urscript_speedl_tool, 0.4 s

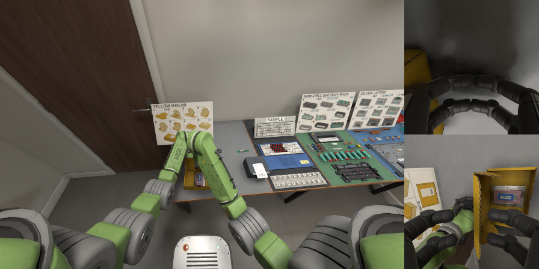R -8 597 380, -1 92 38, 0 38 -92, 40, tips 19 -28 130, 18 28 131, -18 28 131, -18 -28 130. L -49 805 455, 21 98 -4, 1 4 100, 0, tips 18 8 130, 18 -5 130, -18 -7 130, -18 6 130. Base. Camera 813, 0 75 66, 100 0 0

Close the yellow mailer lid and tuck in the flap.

speedl(in_tool([0.000, -0.071, -0.013, -0.12, 0.01, -0.01]), a=5) # right
rq_move(174) # right
set_thumb([0.000, 0.000, 0.000]) # right
set_index([0.000, 0.000, 0.000]) # right
set_middle([0.000, 0.000, 0.000]) # right
set_ring([0.000, 0.000, 0.000]) # right
speedl(in_tool([0.001, 0.001, 0.001, 0.00, 0.00, 0.00]), a=5) # left
rq_move(255) # left
set_thumb([0.000, 0.000, 0.000]) # left
set_index([0.000, 0.000, 0.000]) # left
set_middle([0.000, 0.000, 0.000]) # left
set_ring([0.000, 0.000, 0.000]) # left
set_base([0.000, 0.000, 0.000])
